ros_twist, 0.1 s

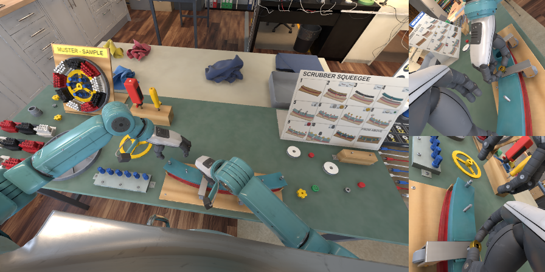R 331 36 73, 2 -4 -100, 71 70 -1, 5, tips 17 32 106, 18 60 108, 7 44 67. L 364 153 143, 0 0 -100, -34 94 0, 62, tips 15 -8 125, 23 -85 126, 7 -85 126. Base. Camera 102 10 651, 57 8 -82, 14 -99 0

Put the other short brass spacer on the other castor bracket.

right_twist: {linear: {x: 0.004, y: 0.001, z: -0.038}, angular: {x: 0.00, y: 0.00, z: 0.00}}
right_gripper: {position: 0.003}
right_thumb: {thumb_x: -0.004, thumb_y: -0.012, thumb_z: 0.003}
right_index: {index_x: -0.007, index_y: 0.017, index_z: 0.012}
right_middle: {middle_x: 0.000, middle_y: 0.000, middle_z: 0.000}
left_twist: {linear: {x: 0.000, y: 0.000, z: 0.000}, angular: {x: 0.00, y: 0.00, z: 0.00}}
left_gripper: {position: 0.062}
left_thumb: {thumb_x: 0.000, thumb_y: 0.000, thumb_z: 0.000}
left_index: {index_x: 0.000, index_y: 0.000, index_z: 0.000}
left_middle: {middle_x: 0.000, middle_y: 0.000, middle_z: 0.000}
cmd_vel: {linear: {x: 0.000, y: 0.000}, angular: {z: 0.00}}
